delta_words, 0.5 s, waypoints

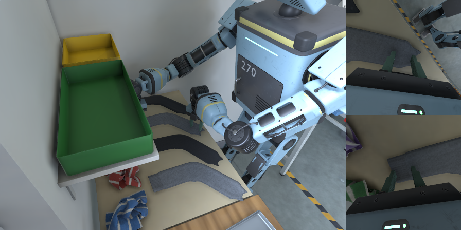R -180 747 820, 1 100 -1, 93 0 36, 41. L 132 751 791, 0 100 0, 83 0 -55, 41. Base. Camera 1553, 1 65 76, 100 -1 0

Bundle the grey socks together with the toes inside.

R down 5 L down 5
